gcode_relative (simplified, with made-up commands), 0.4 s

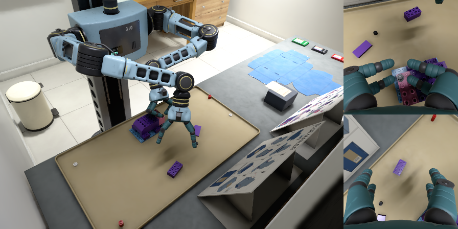R 597 -77 135, 35 -36 -87, -72 -69 0, 112, tips 19 -66 131, 19 66 131, -19 66 131, -19 -66 131. L 434 -6 82, 60 -16 -78, -26 -97 0, 21, tips 19 18 109, 19 -19 109, -19 -19 109, -19 20 110. Base. Camera 988 -468 805, -53 48 -70, 64 77 4

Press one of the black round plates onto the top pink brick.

T1 G91 G1 X1.7 Y15.9 Z-0.2 A-0.8 B-0.7 C3.9 S85.7
T1 M100 (thumb) 0.0 17.0 0.3
T1 M100 (index) 0.0 -16.7 0.4
T1 M100 (middle) 0.0 -17.8 0.4
T1 M100 (ring) 0.0 17.8 0.4
T2 G91 G1 X9.5 Y29.6 Z30.5 A0.1 B0.7 C-3.5 S34.4
T2 M100 (thumb) 0.0 6.2 0.9
T2 M100 (index) 0.0 -6.6 0.9
T2 M100 (middle) 0.0 -7.3 1.1
T2 M100 (ring) 0.0 7.1 -0.1
